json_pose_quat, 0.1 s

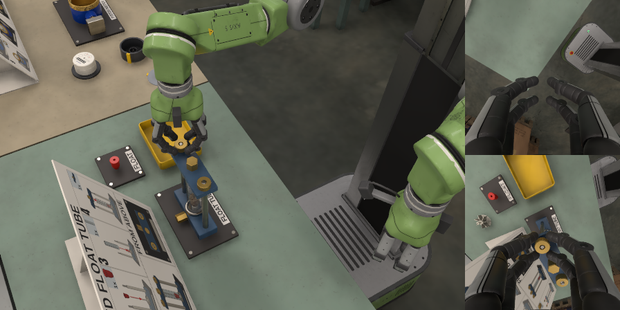R 595 -49 202, 0 1 -100, -91 41 0, 11, tips 18 -14 146, 18 14 147, -18 14 146, -18 -13 146. L 381 328 208, 2 -1 -100, -84 -55 -2, 12, tips 18 14 146, 18 -14 146, -18 -14 146, -18 14 146. Base. Camera 819 531 962, -31 -53 -79, -88 48 2
{"right": {"position": [0.595, -0.049, 0.202], "rotation": [0.001, -0.545, 0.838, 0.003], "gripper": 0.011, "thumb": [0.018, -0.014, 0.146], "index": [0.018, 0.014, 0.147], "middle": [-0.018, 0.014, 0.146], "ring": [-0.018, -0.013, 0.146]}, "left": {"position": [0.381, 0.328, 0.208], "rotation": [0.003, -0.879, 0.476, -0.012], "gripper": 0.012, "thumb": [0.018, 0.014, 0.146], "index": [0.018, -0.014, 0.146], "middle": [-0.018, -0.014, 0.146], "ring": [-0.018, 0.014, 0.146]}, "base": [0.000, 0.000, 0.000]}

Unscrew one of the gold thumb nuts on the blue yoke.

{"right": {"position": [0.595, -0.050, 0.201], "rotation": [0.001, -0.314, 0.949, 0.002], "thumb": [0.018, -0.014, 0.147], "index": [0.018, 0.013, 0.147], "middle": [-0.018, 0.014, 0.147], "ring": [-0.018, -0.014, 0.146]}, "left": {"position": [0.381, 0.329, 0.208], "thumb": [0.018, 0.014, 0.147]}}
